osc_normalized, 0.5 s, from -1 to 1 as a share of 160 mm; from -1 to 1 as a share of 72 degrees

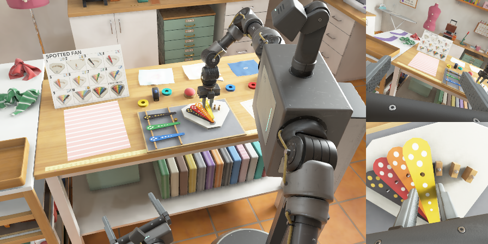R 278 -567 70, 1 -4 -100, -96 -29 0, 28. L 509 377 474, 52 -85 -9, -85 -52 9, 110. Camera 372 832 1152, 2 -76 -65, -100 -3 1

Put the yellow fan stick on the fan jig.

[-0.005, 0.001, -0.073, 0.000, 0.000, 0.000, 1.00, 0.000, 0.000, 0.000, 0.000, 0.000, 0.000, -1.00]
